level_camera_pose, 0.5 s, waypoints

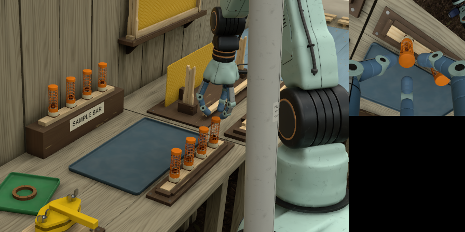R 163 643 1439, 0 100 0, -43 0 -90, 33, tips 0 -24 147, 21 12 146, -21 13 147. Base. Camera 776, 3 42 91, 100 -7 0
R541661610500600500457500410033t500500500i500500500m500500500 B500500500

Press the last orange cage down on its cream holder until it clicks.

R541661610500600500457500410014t500510500i492495500m509495500
